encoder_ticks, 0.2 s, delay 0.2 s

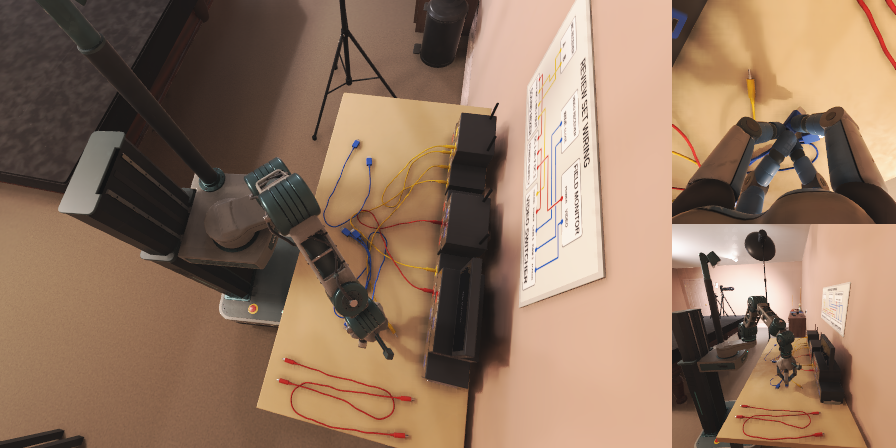R joints -26 76 36 95 -4 52 139, 484 -232 54, 0 7 -100, -99 10 0, 2, tips 0 -11 157, 26 0 156, 0 10 157, 8 0 142. Torso joints 575. Base. Camera 506 -336 1064, -13 36 -92, 99 11 -10
1757,2914,2459,3132,1998,2634,3625,2,0,-11,157,26,0,156,0,10,157,8,0,142,575,0,0,2048

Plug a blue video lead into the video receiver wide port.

1747,2924,2447,3145,1985,2624,3622,0,0,-9,158,33,0,159,0,2,153,7,0,144,575,0,0,2048
